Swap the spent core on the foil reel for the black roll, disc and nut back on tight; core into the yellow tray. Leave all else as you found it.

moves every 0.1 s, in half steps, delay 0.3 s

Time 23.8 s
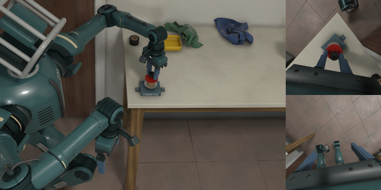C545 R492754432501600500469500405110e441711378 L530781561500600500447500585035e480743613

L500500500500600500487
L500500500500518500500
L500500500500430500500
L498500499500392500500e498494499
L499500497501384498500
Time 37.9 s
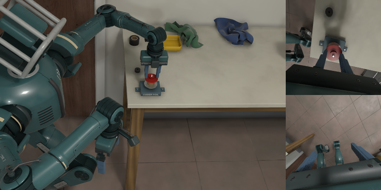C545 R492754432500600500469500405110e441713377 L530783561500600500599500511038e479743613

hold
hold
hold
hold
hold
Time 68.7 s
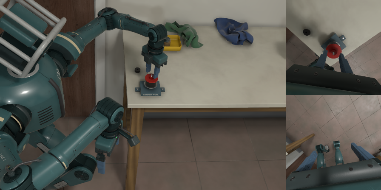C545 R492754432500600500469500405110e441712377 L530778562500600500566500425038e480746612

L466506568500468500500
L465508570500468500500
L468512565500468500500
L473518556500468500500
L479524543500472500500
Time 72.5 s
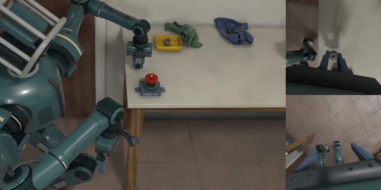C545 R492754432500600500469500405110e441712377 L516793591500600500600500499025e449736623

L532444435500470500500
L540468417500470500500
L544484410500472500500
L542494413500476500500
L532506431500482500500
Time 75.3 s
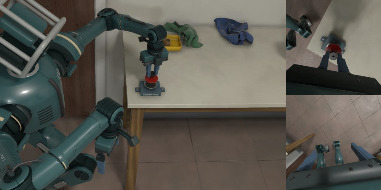C545 R492754432501600500469500405110e441712377 L530780562500600500590500544025e480747612

L499504502500616500500
L499504502500620500500
L499504502502620501500
L499504502502618501500e498496503
L499504502501618503500
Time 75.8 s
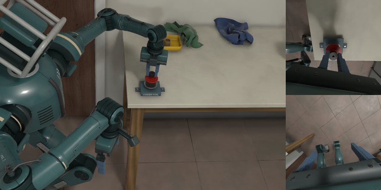C545 R492754432500600500469500405110e441712377 L530780562501600500597499475025e480747612

L499504502501620503500
L499504502502620501500
L499506502502618501500
L499506502502618501500
L499506502502618501500
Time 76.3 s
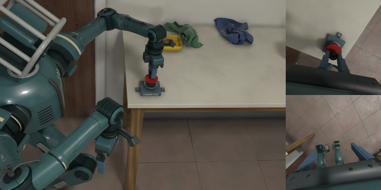C545 R492754432501600500469500405110e441712377 L530780562501600500519500402025e480747613

L499506502502620501500
L499506502502620501500
L499506502502618501500e499496502
L499506502502618501500
L501506503502618501500
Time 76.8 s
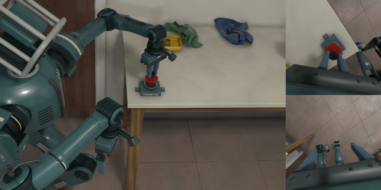C545 R492754432501600500469500405110e441712377 L530780562501600499420500440025e480747613

L501506503502620501500
L501506503502620501500
L501506503502618501500
L501506503502618501500
L501506503500618500500
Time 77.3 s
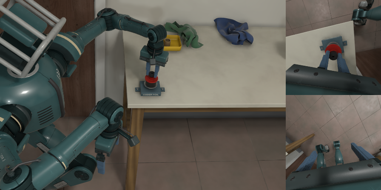C545 R491754432501600500469500405110e441712377 L530780562500600499411501546025e480747612

L501506503500618500500
L501506503500604500510
L501506503500520500500
L501506503501430498500e495496504
L501506503501390498500
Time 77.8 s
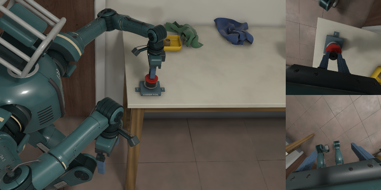C545 R492754432501600500469500405110e441712377 L530780562500600500501500600025e480748612

L501506503500382500500
L502504501500380500500
L500498500500382500500
L500500500500382500500
L500500500500382500500e499494502
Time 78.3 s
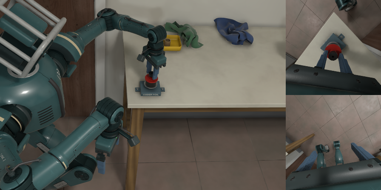C545 R492754432500600500469500405110e441712377 L530781562500600500435500576035e479748613

L500500500500384500500
L500500500500384500500
L500500500500382500500
L500500500500382500500
L498500499500384500500
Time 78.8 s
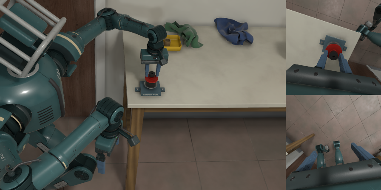C545 R492754432501600500469500405110e441712377 L530781562500600500403500475035e479747613

L501500498500382500500
L501500498500382500500
L500500500500382500500
L499500502500382500500e499494502
L500500500500384500500
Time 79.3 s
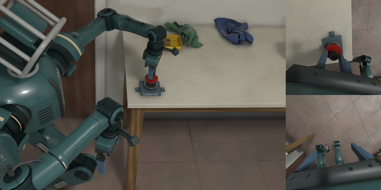C545 R492754432500600500469500405110e441712377 L530780562500600500481500402035e479747613

L500500500500382500500
L500500500500382500500
L500500500501382498500
L500500500501384498500
L500500500500384500500
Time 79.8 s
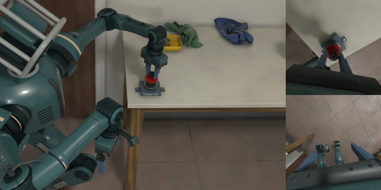C545 R492754432500600500469500405110e441712377 L530781562500600500580500440035e479747613

L500500500500398500488
L500500500500482500500
L500500500500570500500e498492503
L500500500500610500500
L500500500500618500500
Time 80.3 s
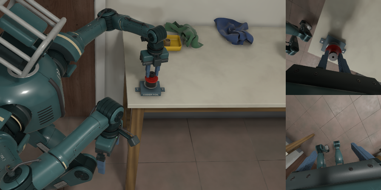C545 R492754432501600500469500405110e441712377 L530780562500600500595500532026e480748612

L500500500499620502497
L500502500499618502500
L499502502500618500500
L499502502500616500500
L499502502501616503500
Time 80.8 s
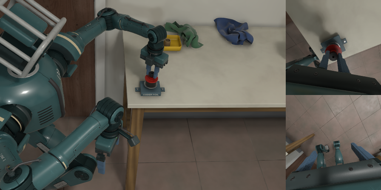C545 R492754432500600500469500405110e441712377 L530781562500600500576500435025e480747613

L499502502502618501500
L499502502500618500500
L499502502502618501500
L498502503502616501500
L498502503502616501500
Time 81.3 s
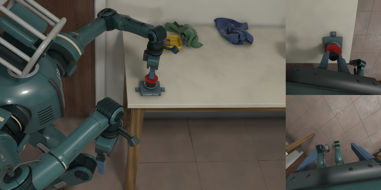C545 R492754432500600500469500405110e441712377 L530781562501600500474500403025e480747612

L498502503502618501500e499494502
L498502503502618501500
L500502504502616501500
L500502504502618501500
L500502504502618501500
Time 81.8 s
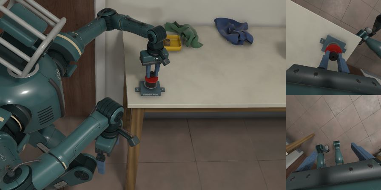C545 R492754432500600500469500405110e441712377 L530781561501600500402501481025e479747613

L500502504502618501500
L501502503502618501500
L501502503502616501500
L501502503502616501500
L501502503502610501500
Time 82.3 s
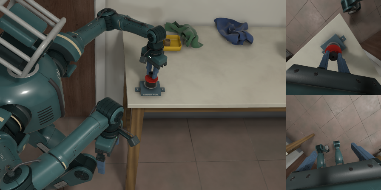C545 R492754432501600500469500405110e441712377 L530781561501600500441501581025e479747613

L501502503500568500500
L501502503500522500500
hold
hold
L500500500500500500500
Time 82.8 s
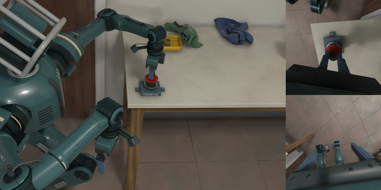C545 R492754432501600500469500405110e441712377 L530781562501600500522500597025e479748613

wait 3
L502500501500448500510
L502502501500398500500
L500502500500384500500
L500500500500384500500
L500500500500382500500
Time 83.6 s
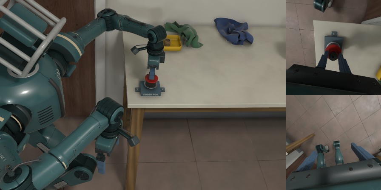C545 R492754432500600500469500405110e441712377 L530781562500600500496500600035e479748613

L500500500500382500500
L500500500500384500500
L500500500502382501500
L500500500500382500500
L500500500500382500500e499494502
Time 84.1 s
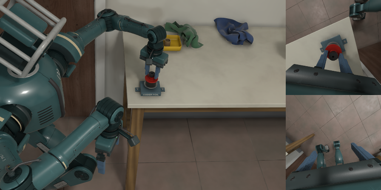C545 R492754432500600500469500405110e441712377 L530781562501600500409501541035e479748613

L499500502500384500500
L500500500500382500500
L500500500500382500500
L500500500500384500500
L500500500500384500500
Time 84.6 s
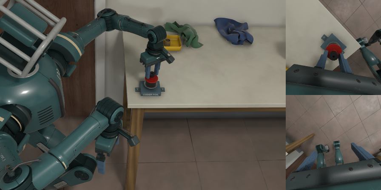C545 R492754432501600500469500405110e441712377 L530781562500600500424500435035e479748613

L500500500500382500500
L500500500500382500500
L500500500500384500500
L500500500500384500500
L500500500501382498500e499494502
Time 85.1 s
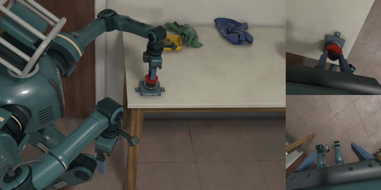C545 R492754432500600500469500405110e441712377 L530781562500600500526500403035e480748612

L500500500501382498500
L500500500500382500500
L500500500500382500500
L500500500500400500487
L500500500500484500500
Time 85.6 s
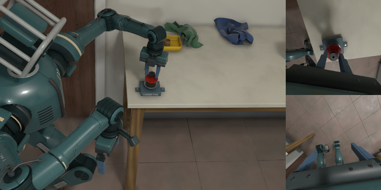C545 R492754432500600500469500405110e441712377 L530781562500600500598500481035e480748612

L500500500500570500500
L500500500500610500500
L500500500500618500500
L500500500500620500500
L500500500499618502500e499496502
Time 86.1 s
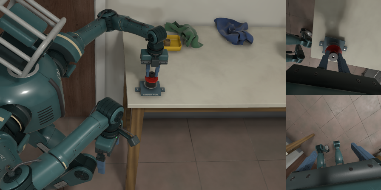C545 R492754432500600500469500405110e441712377 L530781562500600500600500497027e480748612

L497500501499618502500
L497500501500618500500
L497500501500618500500
L497500501500618500500
L499500502501618503500
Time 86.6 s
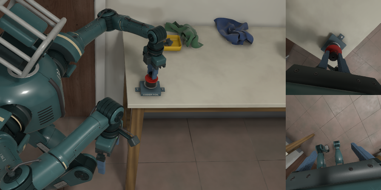C545 R492754432500600500469500405110e441712377 L530781562501600500540500408027e480748612

L498500503501618503500
L498500503502618501500
L498500503500616500500
L498500503500616500500e495496504
L498500503502618501500
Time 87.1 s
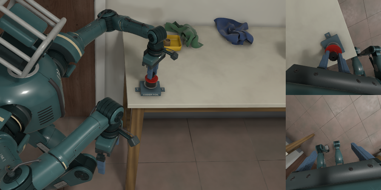C545 R492754432500600500469500405110e441712377 L530781561500600500435500424027e480749612

L500500504502618501500
L500500504500616500500
L500500504500618500500
L500500504500618500500
L501500503501618498500
